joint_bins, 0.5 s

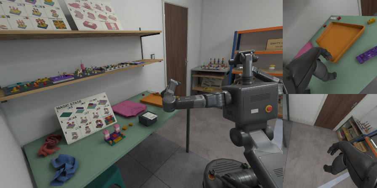R joints 65 69 -28 130 68 -96 47, 450 -301 133, 0 0 -100, 100 0 0, 44, tips 15 17 125, 24 76 125, 6 76 125, -10 40 66, -21 39 60. L joints 84 83 -59 113 63 -80 53, 496 447 104, 0 0 -100, -91 -41 0, 53, tips 15 -12 124, 24 -81 126, 6 -81 125, -10 -40 66, -22 -39 59. Torso joints 155. Base. Camera -729 830 648, 94 -10 -34, -14 -99 -9

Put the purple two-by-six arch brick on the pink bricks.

128 128 128 128 128 128 128 117 128 128 128 128 128 128 128 128 128 128 128 128 128 128 128 132 73 109 132 94 105 174 142 128 128 128 128 128 128 128 128 128 128 128 128 128 128 128 128 128 128 128
